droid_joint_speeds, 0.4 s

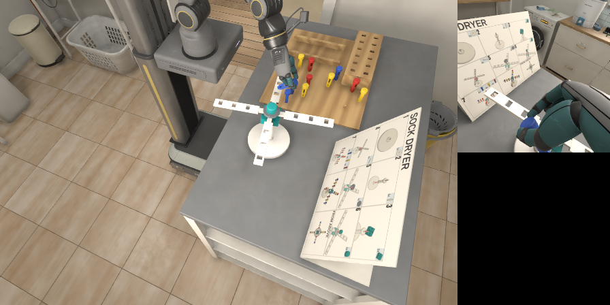R joints 2 6 -25 104 -7 35 67, 499 -207 1114, 42 27 -87, 22 -96 -19, 9, tips 13 24 104, 13 55 105, 5 38 53. Torso joints 587. Base. Camera 595 -787 1717, -26 43 -87, 91 40 -7

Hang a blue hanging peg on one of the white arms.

[0.30, -0.14, 0.04, 0.27, 1.44, -0.01, -1.72, 1.00, 0.000, 0.000, 0.000, 0.000, 0.000, 0.000, 0.000, 0.000, 0.000, 0.000, 0.000, 0.000, 0.000]
